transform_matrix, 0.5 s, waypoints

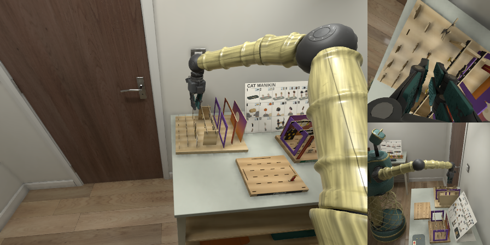R 901 -208 185, -2 0 -100, 16 -99 0, 13. Base. Camera 136 -15 674, 78 -13 -61, -16 -99 0
matrix: 0.986 0.163 -0.017 0.901 0.163 -0.987 -0.002 -0.208 -0.017 -0.001 -1.000 0.185; gripper: 0.013
base: 0.000 0.000 0.000

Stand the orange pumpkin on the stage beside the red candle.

matrix: 0.996 -0.092 -0.007 0.993 -0.092 -0.996 -0.002 -0.138 -0.006 0.002 -1.000 0.142
